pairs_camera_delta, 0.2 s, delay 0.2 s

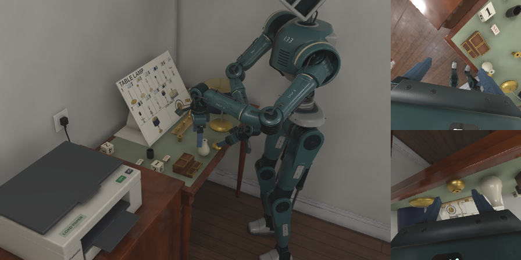R 146 57 1996, -58 29 77, -66 38 -64, 72. L 9 27 1674, -4 84 54, -13 -53 83, 110. Base. Camera 1885, 4 -84 -54

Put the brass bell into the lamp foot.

R: position x=-12 y=+7 z=+15 rotation rx=+0.3 ry=-0.6 rz=+0.1 | L: position x=+0 y=+0 z=+0 | base forward=+0 left=+0 turn_left=+0.0
